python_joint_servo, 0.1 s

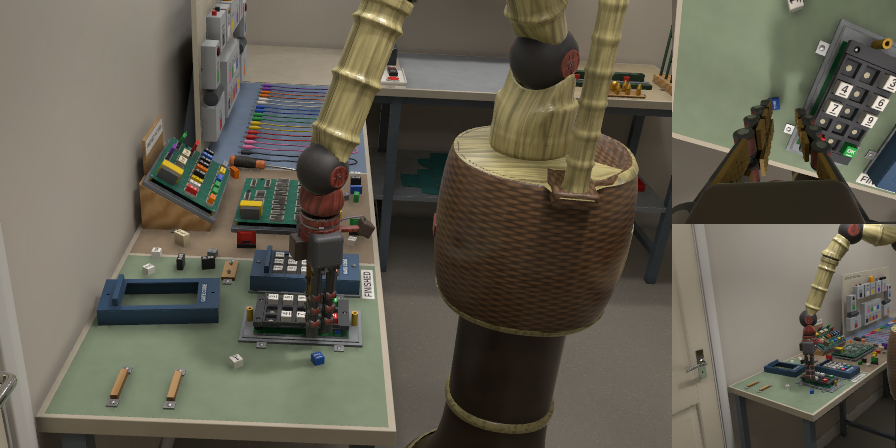R joints -46 28 38 90 -1 24 18, 407 385 84, 1 0 -100, 48 -88 1, 27. Torso joints 383. Base. Camera 284 1449 797, 8 -89 -44, -99 -11 5
arm.servo_j([-0.798, 0.486, 0.666, 1.571, -0.016, 0.413, 0.317])
arm.gripper.move(0.027)
torso.move(0.383)
base.move(0.000, 0.000, 0.000)

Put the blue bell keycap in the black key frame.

arm.servo_j([-0.823, 0.519, 0.670, 1.546, -0.002, 0.398, 0.229])
